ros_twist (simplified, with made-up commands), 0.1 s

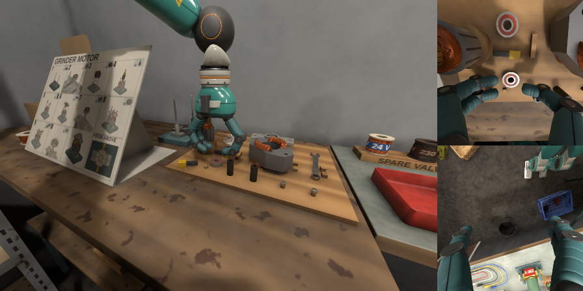R 304 -357 194, 0 0 -100, 0 100 0, 126, tips 0 -75 146, 12 74 147, -12 74 147. L 403 299 39, 0 0 -100, 26 -96 0, 34, tips 0 26 130, 12 -25 131, -12 -25 131. Base. Head 44 23. Camera 174 65 195, 66 65 -38, 70 -71 0

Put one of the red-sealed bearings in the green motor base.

right_twist: {linear: {x: 0.000, y: 0.000, z: 0.000}, angular: {x: 0.00, y: 0.00, z: 0.00}}
right_gripper: {position: 0.126}
right_thumb: {thumb_x: 0.000, thumb_y: 0.000, thumb_z: 0.000}
right_index: {index_x: 0.000, index_y: 0.000, index_z: 0.000}
right_middle: {middle_x: 0.000, middle_y: 0.000, middle_z: 0.000}
left_twist: {linear: {x: -0.004, y: -0.004, z: -0.071}, angular: {x: 0.00, y: 0.00, z: 0.00}}
left_gripper: {position: 0.034}
left_thumb: {thumb_x: 0.000, thumb_y: 0.000, thumb_z: 0.000}
left_index: {index_x: 0.000, index_y: 0.000, index_z: 0.000}
left_middle: {middle_x: 0.000, middle_y: 0.000, middle_z: 0.000}
cmd_vel: {linear: {x: 0.000, y: 0.000}, angular: {z: 0.00}}
head: {pan: 0.00, tilt: 0.00}
